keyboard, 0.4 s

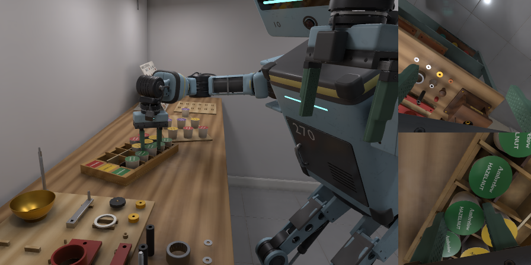R -151 358 907, 0 100 1, -94 0 -35, 44. L 195 94 374, 0 100 0, 33 0 -94, 110. Base. Camera 421, 2 31 95, 100 -5 0

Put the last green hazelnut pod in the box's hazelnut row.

R> f6 x3
